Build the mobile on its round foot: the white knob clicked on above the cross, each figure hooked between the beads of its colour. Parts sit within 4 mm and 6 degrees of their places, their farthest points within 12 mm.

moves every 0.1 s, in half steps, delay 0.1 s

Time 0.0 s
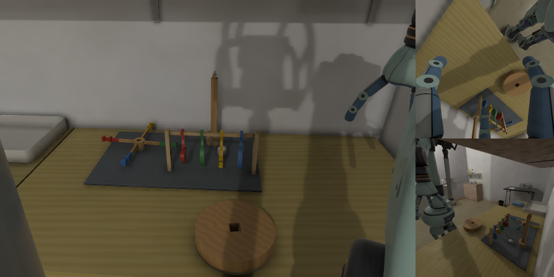C530 R584562371500600500403500474142t500418647i571541647m429541647e543464304

hold
B501501500
B502504500
B504507500
B506511500
B508515500
B510519500
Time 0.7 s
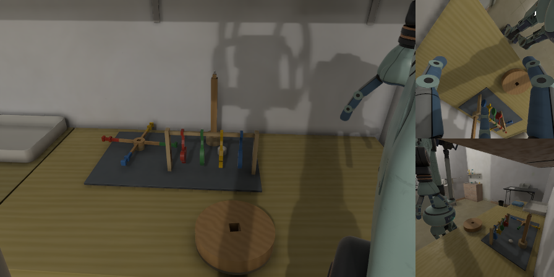C530 R581562372500600500403500475142t500418647i571541647m429541647e538464305

B512522500
B513525500
B514527500
B516530500
B518532500
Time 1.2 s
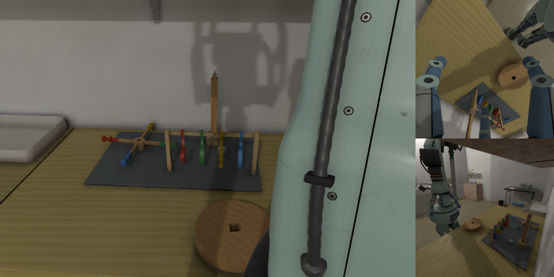C530 R566562376500600500403500475142t500418647i571541647m429541647e523464308

B518534500
B519536500
B520537500
B520538500
B521538500
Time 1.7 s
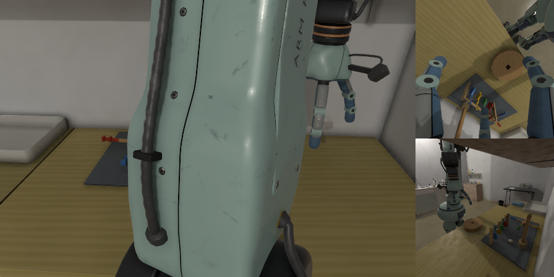C530 R545562381500600500403500475142t500418647i571541647m429541647e501464314

B521539500
B521539500
B520538500
B520536500
B519535500
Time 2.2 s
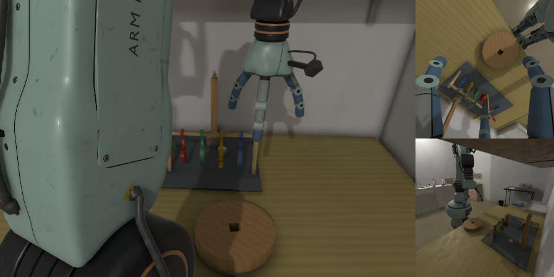C530 R521562386500600500403500475142t500418647i571541647m429541647e478464319

B518534500
B517532500
B516530500
B514527500
B513524500
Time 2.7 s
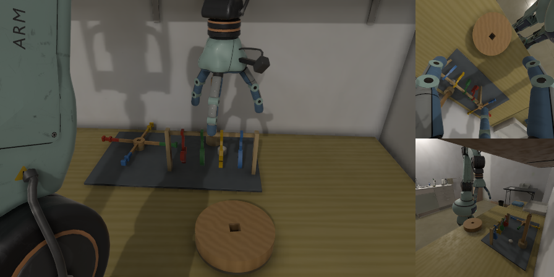C530 R502562391500600500403500475142t500418647i571541647m429541647e459464324

B511521500
B510518500
B508515500
B506511500
B504507500
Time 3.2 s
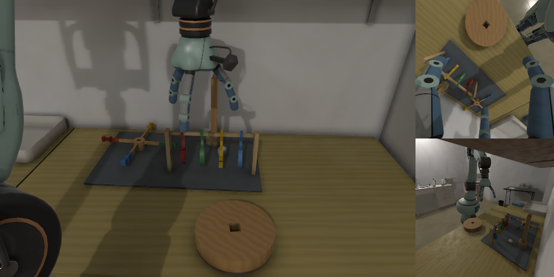C530 R491562394500600500403500475142t500418647i571541647m429541647e449464326

hold
hold
hold
hold
hold
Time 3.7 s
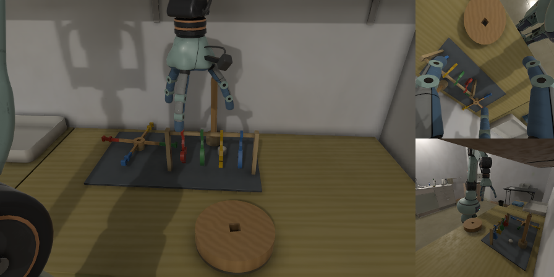C530 R490562394500600500403500475142t500418647i571541647m429541647e449464327

hold
hold
R502504511500502500500t500502500i498499500m502499500
R504508525500506500500t500512500i490494500m510494500
R506514545503522500500i490494500m510494500
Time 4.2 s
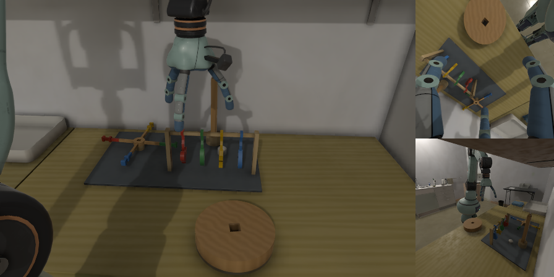C530 R490562396500600500403500476142t500420647i569540647m431540647e450465329

R510520560506538499500t500510499i491495499m509495499
R511522568507552500500t500507499i491495499m509495499
R510524573510562503500t500506500i490495500m510495500
R512524574513566502500t500505500i489494500m511494500
R512524577512566504500t500506500i489494500m511494500
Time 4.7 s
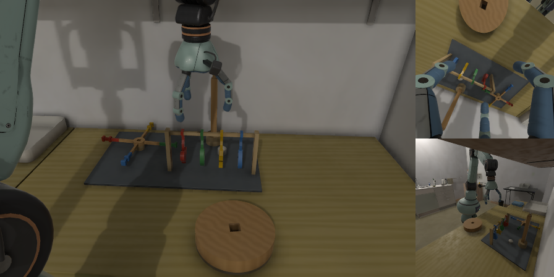C530 R493568413500600506402499519108t500435646i553531647m447531647e455471341

R511526578512566504500t500507500i490494500m510494500
R513528580511568506500t500508500i490494500m510494500
R514528581512566507500t500509500i490494500m510494500
R513528582514566508500t500509500i490494500m510494500
R514528585516566509500t500509500i490494500m510494500
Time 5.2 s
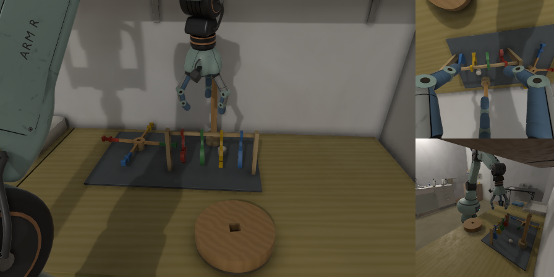C530 R497576437502599517437488577074t500448646i536521647m464521647e461481355

R514528588516566512500t500511500i496497500m504497500
R514530588515564514500t500512500i496498500m504498500
R514530591515564514500t500512500i498499500m502499500
R514526585515556514500t500504499i490494498m510494498
R510522573514546511500t500504500i499499500m501499500
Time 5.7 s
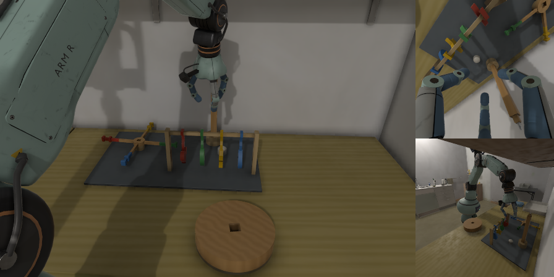C530 R500583459503596526487474596054t500464647i530517647m470517647e466497369

R509514552511534508500t500506499i493496498m507496498
R506508532508522506500t500502501i504502501m496502501
R502502514
hold
R500500500t500499500
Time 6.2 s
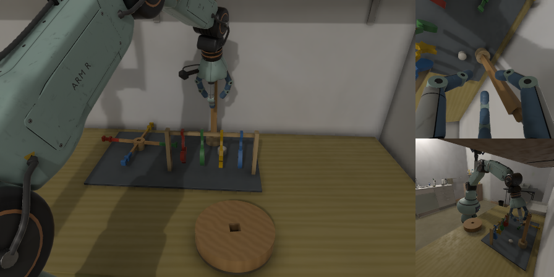C530 R502585470504595532510468594049t500467647i528516647m472516647e467503373

R500500500500500500500
hold
R500500503
R502502511
R502504524
R503506540
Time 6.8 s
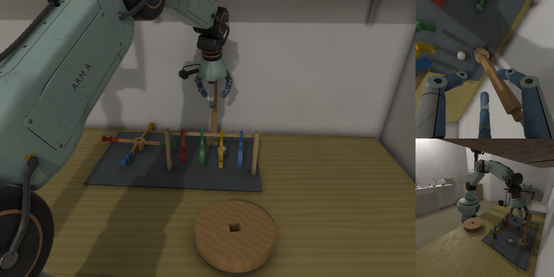C530 R502586471504595532510468594052t500466647i529517647m471517647e468506374

R504508548t500506500i494497500m506497500
R504508538t500512500i489494500m511494500
R502504524502502501500t500512500i489494500m511494500
R502500511t500513500i489494500m511494500
Rt500503499i497499499m503499499
